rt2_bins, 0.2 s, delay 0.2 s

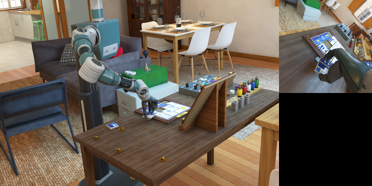R 375 -13 840, 1 -1 -100, -11 99 -1, 50, tips 15 14 124, 24 79 125, 6 79 125, -10 43 56, -22 42 51. Base. Camera 1354 -1438 1605, -55 76 -34, 82 56 -7

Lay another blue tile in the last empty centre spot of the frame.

0 123 156 128 130 128 183 161 128 128 128 128 128 128 128 128 128 128 128 128 128 128 128 128 128 128
